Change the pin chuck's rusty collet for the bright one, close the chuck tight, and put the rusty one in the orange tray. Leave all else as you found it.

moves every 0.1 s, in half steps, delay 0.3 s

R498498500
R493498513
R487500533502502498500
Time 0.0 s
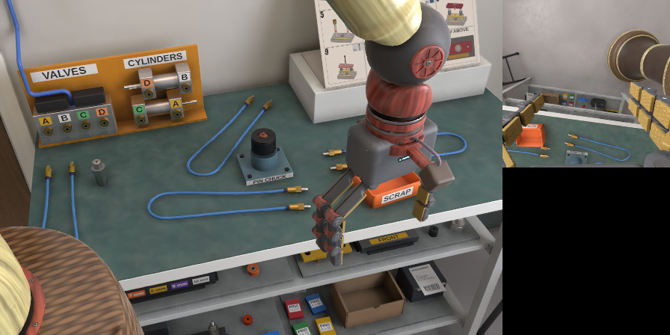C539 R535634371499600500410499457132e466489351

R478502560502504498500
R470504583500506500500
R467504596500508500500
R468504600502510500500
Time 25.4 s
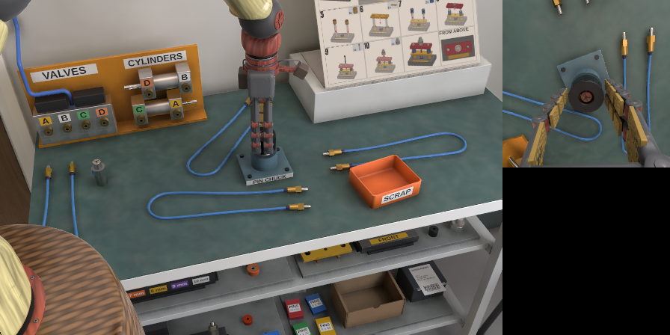C539 R500677487500600500483500401063e462536420

R498496496500612500500
R500496496500612502500
R500496496502610502500
R500496498502610500500
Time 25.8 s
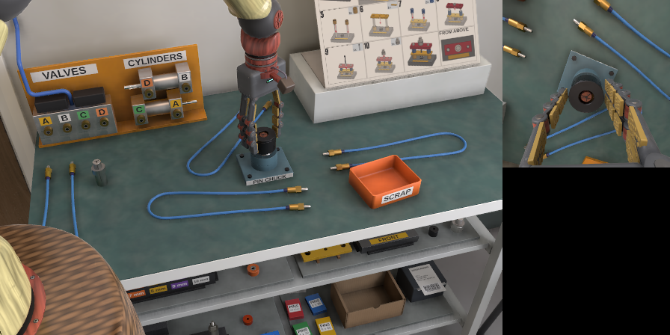C539 R500677487500600500416500446063e462536420

R500496496500612500500
R500494498500612502500
R500496498500612502500
R500496498500612500500
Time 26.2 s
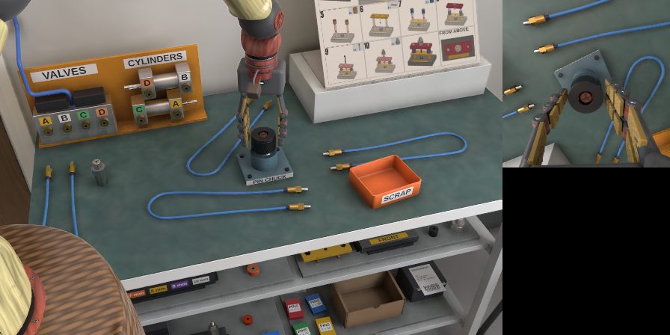C539 R500678487500600500404500526063e462536420

R498496496500610500500
R498496496500610502500
R498496496500612502500
R500496498500612500500
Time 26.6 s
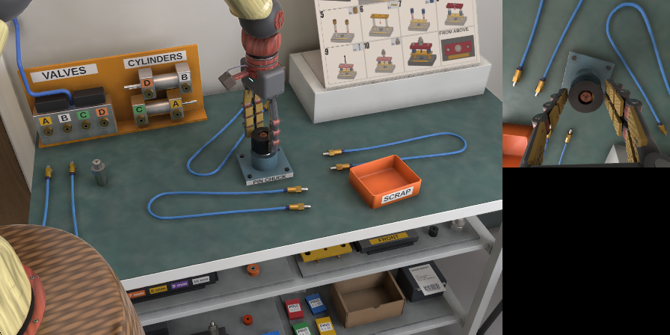C539 R500678487500600500455500590063e462536420

R498496498500612500500
R498496496502612500500
R498496496502610500500
R500496496500610500500
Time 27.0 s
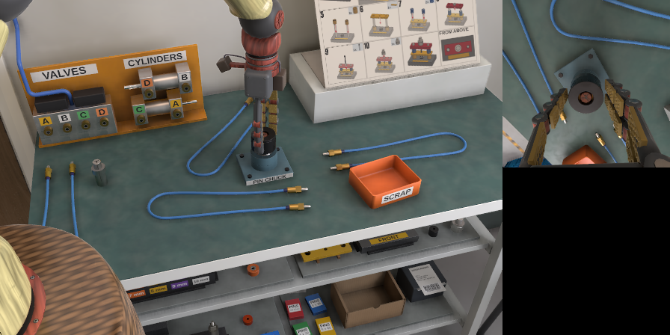C539 R500677487500600500536500593063e462536420

R500494498500594502460
R500496498500564500460
R500496498500536500460
hold
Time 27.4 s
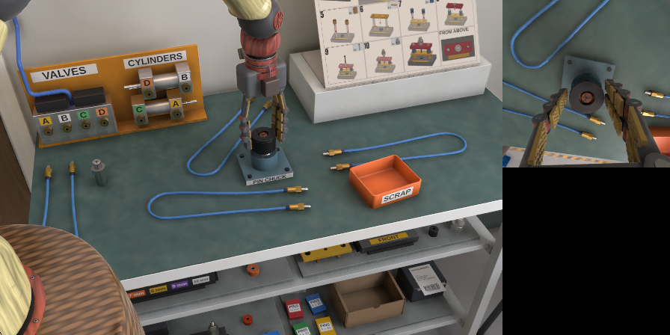C539 R500677487500600500593500536063e462536420

R498496496502502500460
R498496496500500500460
R498496496500500500490
R498496496500500500490
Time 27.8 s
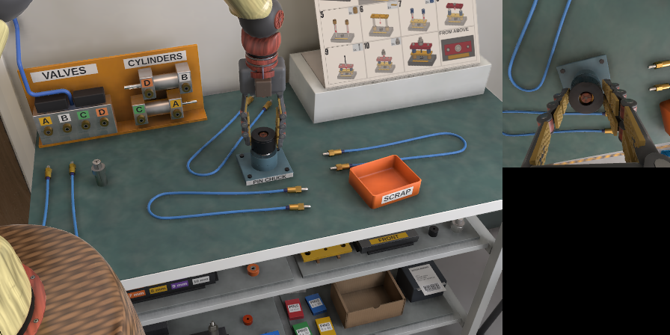C539 R500677487500600500600500504053e462536420

R498496496500500500490
hold
hold
hold
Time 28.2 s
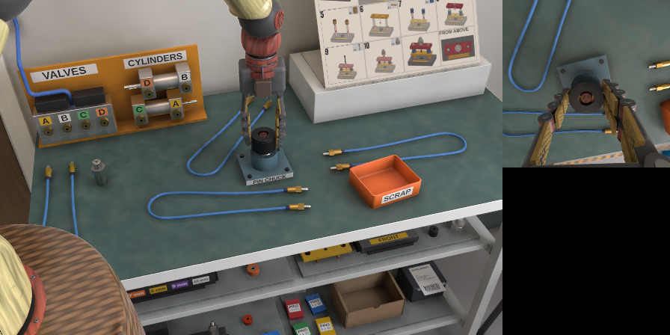C539 R500677487500600500600500504052e462536420

hold
R498496496500452500500
R498496496500406500500
R500496496500390498500
R500496496500390498500
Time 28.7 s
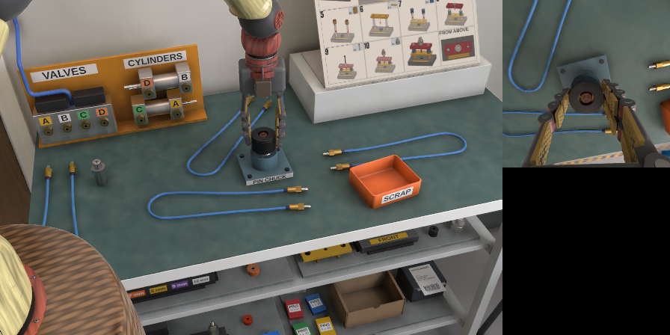C539 R500677487500600500600500504052e462536420

R500496496500388498500
R500496496500388498500
R500496496502388498500
R500496498502388498500
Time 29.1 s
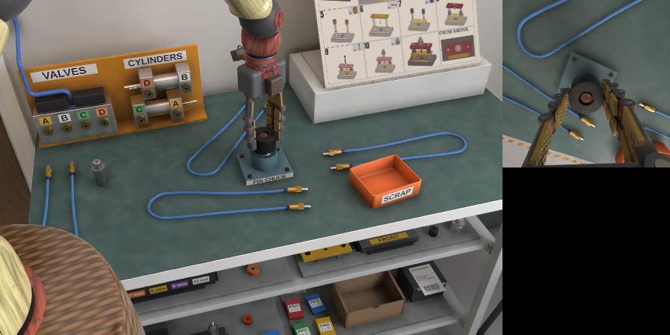C539 R500677487500600500570500571052e462536420

R500496498502388498500
R500496498502388498500
R500496498502388498500
R500496500502390498500
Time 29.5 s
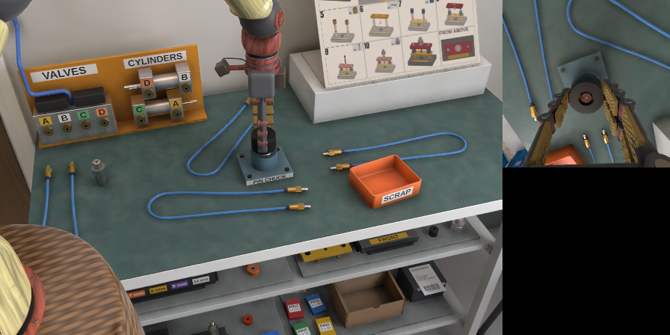C539 R500677487499600499494501600052e462536420

R500496500502390498500
R500496500504388498500
R500496500504388498500
R498496500502388500500
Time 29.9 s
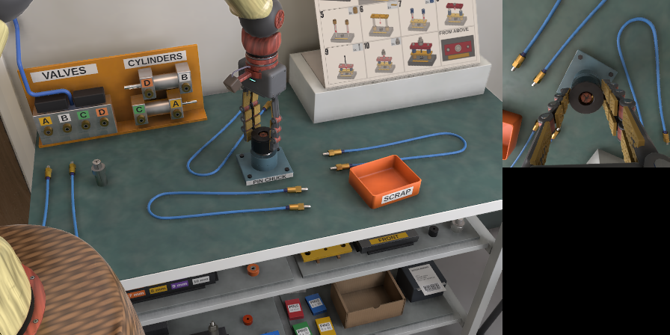C539 R500677487499600499429500570052e462536420

R498496500502388500500
R498496500502388500500
R498496500502390500500
R498496500502390500500
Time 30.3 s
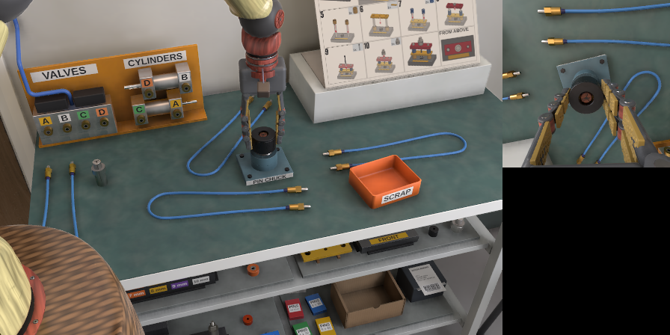C539 R500677487500600499401500484052e462536420

R496496500502388500500
R496496498502388500500
R496496498502388500500
R496496498502394500511
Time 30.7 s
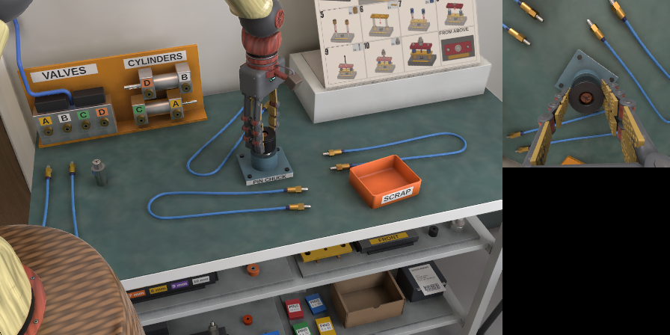C539 R501677487500600499437499422052e462536420

R496496498502420500500
R496496496502450500500
R496496496502478500500
R500496496502502500500
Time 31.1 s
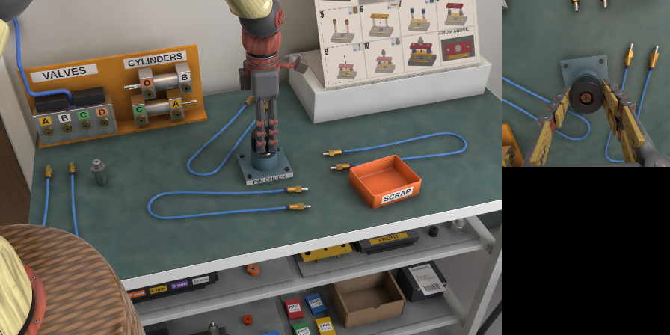C539 R501677487500600499525499403052e462536420

R502496498500546500500
R500496498500588502500
R498496498500608502500
R500496496500612500500
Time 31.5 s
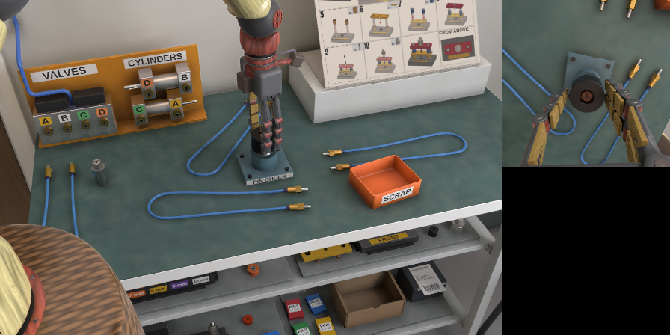C539 R500677487500600500544500410063e462535420

R500496496500612500500
R498496496502612500500
R498496496500612500500
R500494498500610500500
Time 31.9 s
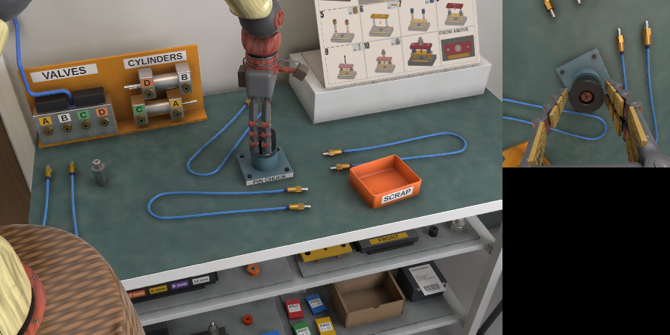C539 R500677487500600500473500404063e462536420

R500496498500610502500
R500496498500612502500
R500496496500612500500
R500494496500612500500
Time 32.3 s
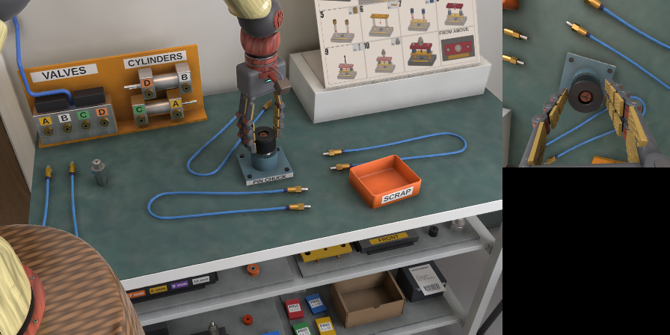C539 R500677487500600500411500455063e462536420

R498496496500612500500
R498496498502612500500
R498496498502610500500
R500496496500610502500
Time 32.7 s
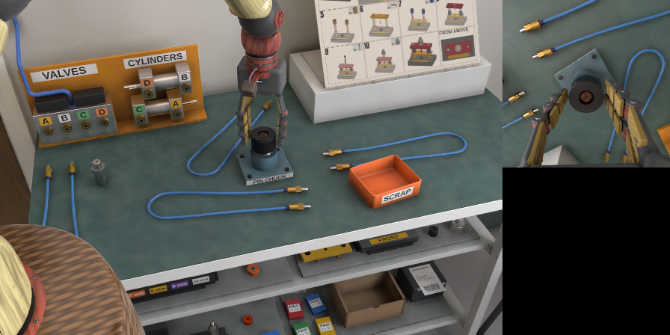C539 R500677487500600500407500537063e462536420

R500496496500612502500
R500496498500612502500
R498496498500610500500
R498496496500612500500
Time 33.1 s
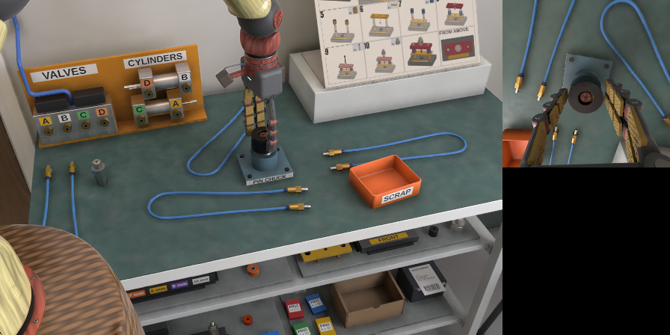C539 R500677487500600500464500593063e462536420

R498496496500612500500
R500494496502612500500
R500496498502610500500
R500496498500606502460
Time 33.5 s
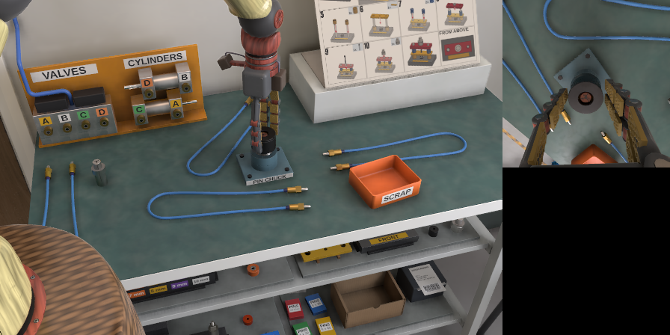C539 R500677487500600500546500589063e462536420

R500496498500580502460
R500496496500550500460
R498496496500522498500
R498496498500506500460
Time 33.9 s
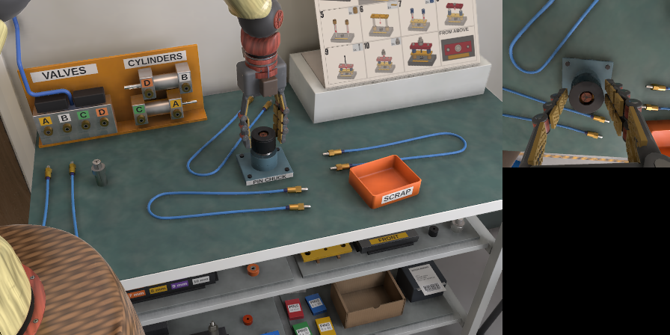C539 R500677487500600500596500527063e462536420

R498496498502500500490
R498496498502500500490
R500496498500500500490
hold
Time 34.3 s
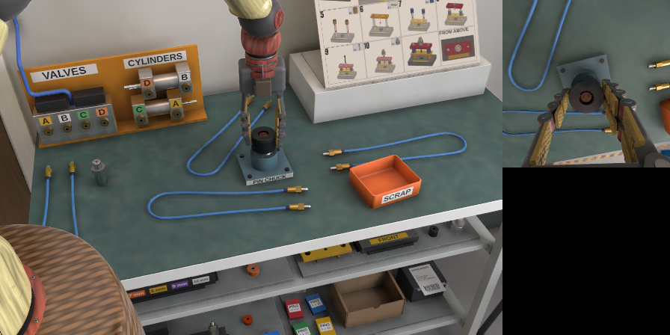C539 R500677487500600500600500504053e462536420

hold
hold
hold
hold
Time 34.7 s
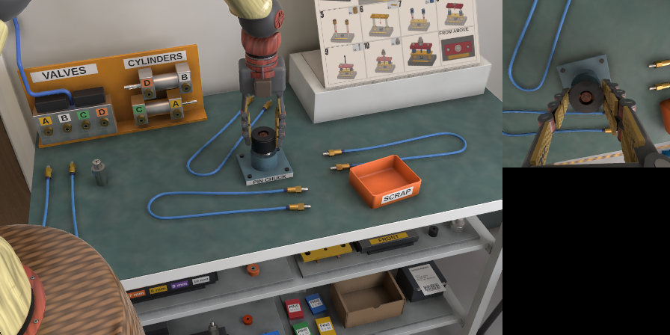C539 R500677487500600500600500504052e462536420

R498496498500454500500
R498496498500410500500
R498496498500392498500
R498496498500392498500
R498496498500392498500
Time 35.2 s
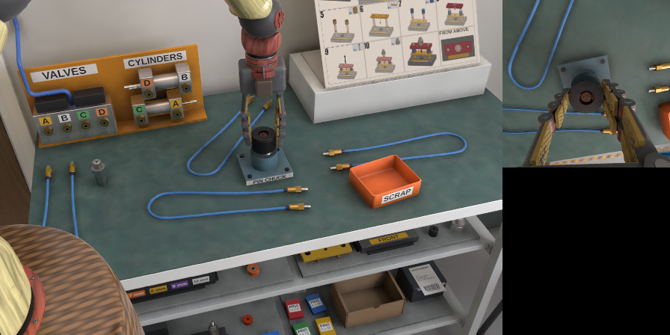C539 R500677487500600500599500517052e462536420

R498496498502392498500
R498496498502390498500
R498496498502390498500
R498496498502392498500
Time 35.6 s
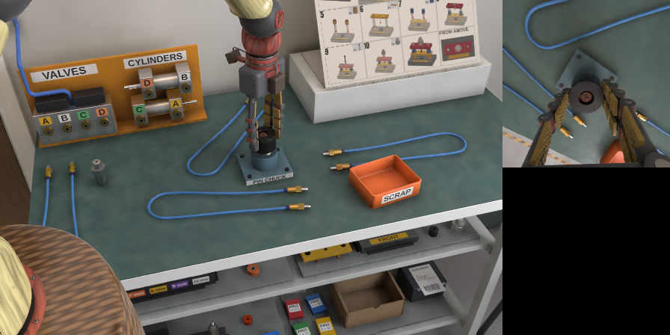C539 R500677487500600500556501583052e462536420

R498496498502392498500
R498496498502392500500
R498496498502392500500
R498496498502392500500
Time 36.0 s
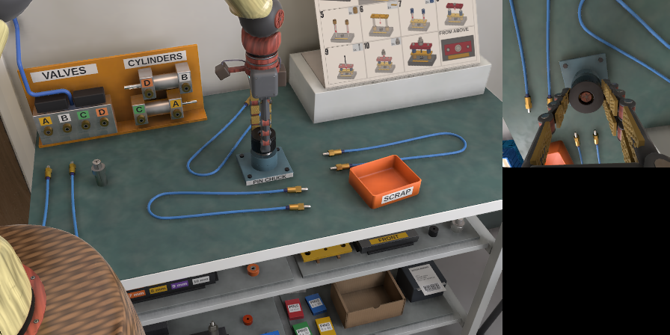C539 R500677487500600499478501598052e462536420

R498496498502392500500
R498496498502392500500
R498496498502392500500
R498496498502392498500
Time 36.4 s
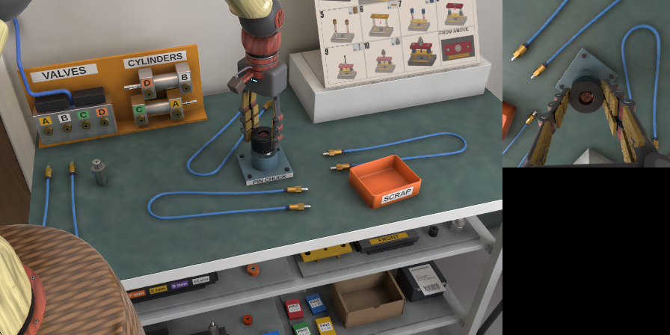C539 R500677487500600499414500552052e462536420

R498496498502392498500
R498496498502390500500
R498496498502390500500
R498494498502392498500
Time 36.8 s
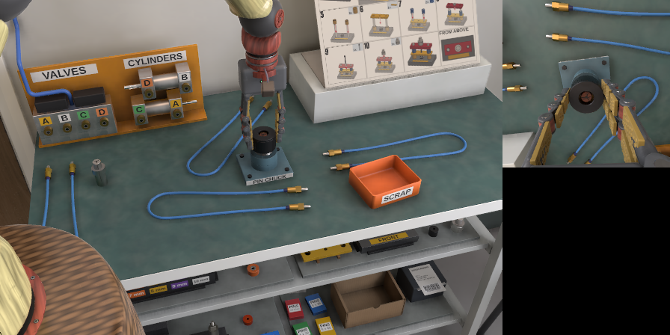C539 R500677487500600499403500474052e462536420

R498492498502392500500
R498490498502392500500
R498490498502392500500
R498488498502392500500
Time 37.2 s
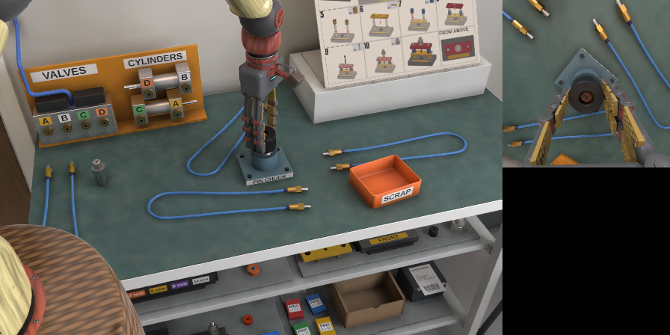C539 R500677487500600499453499412052e462536420

R498486498502400500500
R498490498502438500500
R500496496500478500500
hold
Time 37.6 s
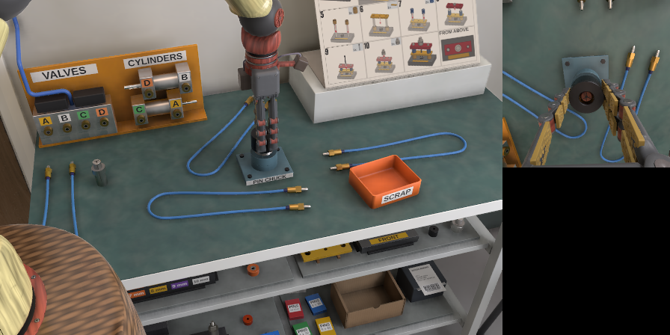C539 R500676487500600499532499405052e462535420

hold
R500482496
R498468496
R498460498500504500500
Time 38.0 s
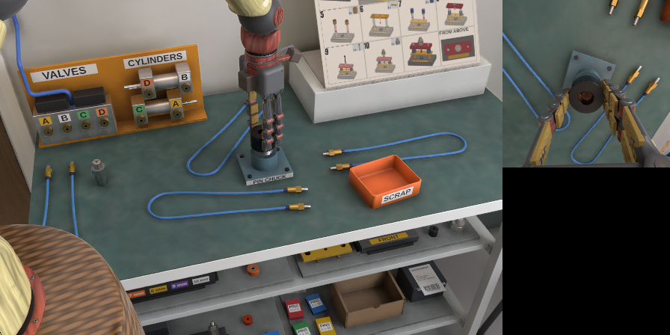C539 R500676487500600500557500418052e462535420

R502458500500512500500
R521454514500536500500
R541454530500562500500
R557470543500582500500
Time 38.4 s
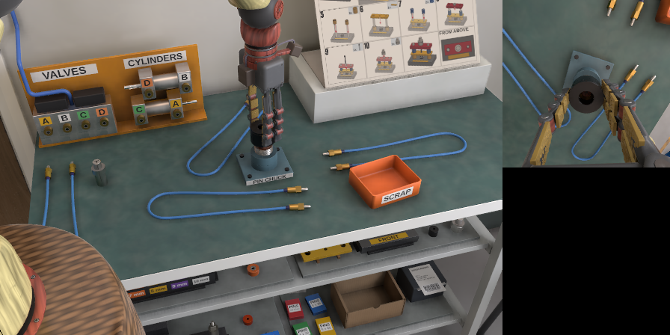C539 R500672487500600500556500417052e461532418

R563488548500592500500
R563500548502596500500
R559504544502598500500
R548520533502598500500
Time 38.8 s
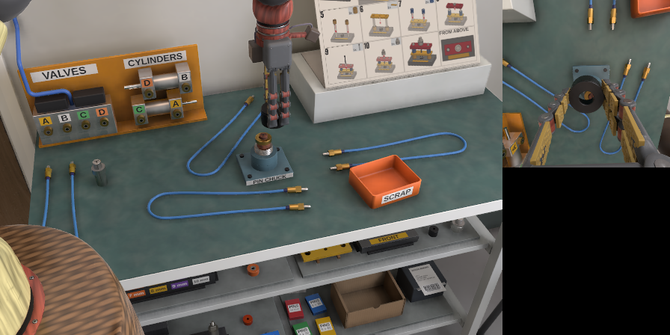C539 R508664493500600499517499401052e464533419

R537542526502596498500
R524568516502596498500
R513582507502592498500
R504584500502574500500
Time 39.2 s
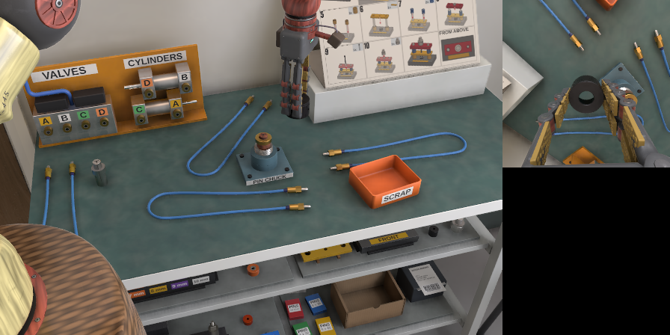C539 R520665502499600499455499411052e470549424

R500570498502550500500
R498550496502526500500
R497530494
R498510496
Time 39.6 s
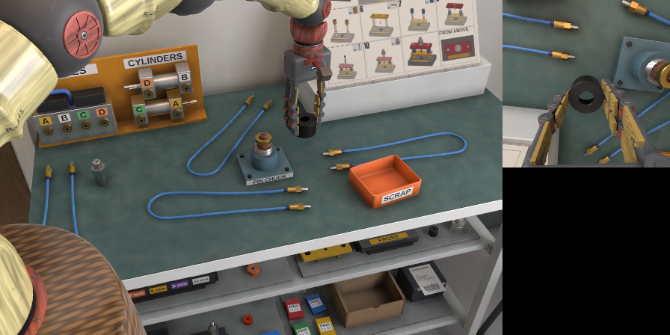C539 R525684506500600499406499465052e473566427

hold
hold
hold
hold
